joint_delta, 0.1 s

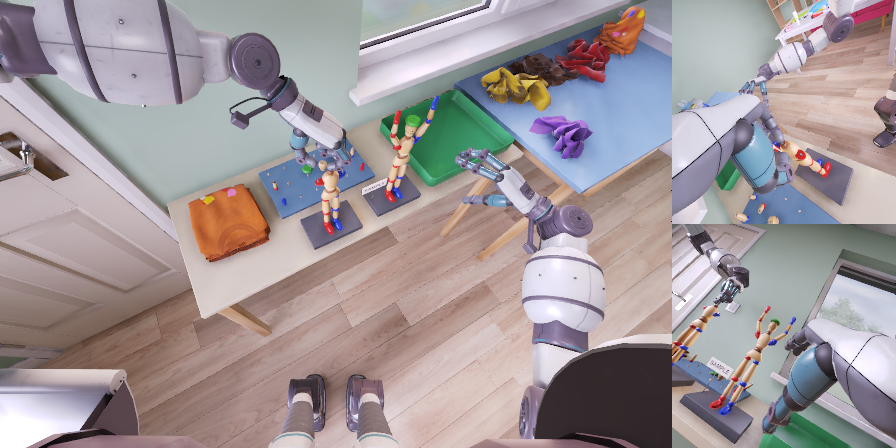R joints 9 21 21 88 116 -70 -89, 590 -353 894, 56 66 -50, 33 38 87, 119, tips 21 -14 152, 30 130 154, 6 130 154. L joints 105 44 -111 111 114 -42 -49, 546 35 1004, 1 -1 -100, 17 99 -1, 9, tips 24 -38 133, 26 -80 137, 9 -55 93. Torso joints 546. Base. Camera 122 1 1507, 48 0 -88, 1 -100 0

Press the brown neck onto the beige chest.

R500500500501500500500500t500500500i500500500m500500500 L506501503503499494508501t500500500i499497502m500500500 B500500500
